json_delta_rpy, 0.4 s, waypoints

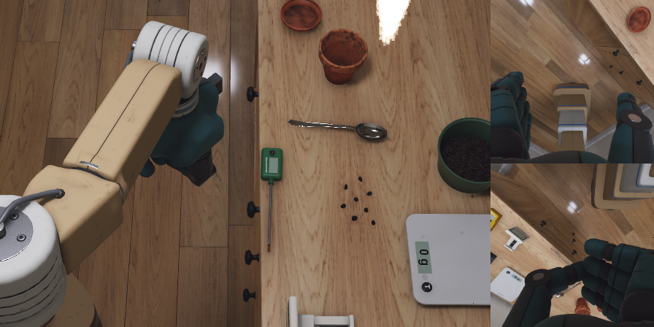R 346 -483 297, 0 0 -100, 0 100 0, 0, tips 0 16 163, 43 28 160, 14 28 161, -14 28 161, -43 28 160. L 683 -8 303, 0 0 -100, 0 -100 0, 156, tips 0 97 180, 43 -93 183, 14 -93 183, -14 -93 183, -43 -93 183. Camera -8 -938 1335, 36 33 -87, 71 -71 2

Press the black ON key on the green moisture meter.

{"right": {"position": {"x": 46.8, "y": -5.8, "z": -33.0}, "rotation": {"roll": 0.6, "pitch": -1.2, "yaw": 0.1}, "thumb": {"thumb_x": 0.0, "thumb_y": -17.2, "thumb_z": 14.4}, "index": {"index_x": 0.0, "index_y": -18.6, "index_z": -15.7}, "middle": {"middle_x": 0.0, "middle_y": -14.6, "middle_z": -14.7}, "ring": {"ring_x": 0.0, "ring_y": -14.6, "ring_z": -14.7}, "little": {"little_x": 0.0, "little_y": -18.6, "little_z": -15.6}}, "left": {"position": {"x": 0.0, "y": -1.4, "z": -0.2}}}
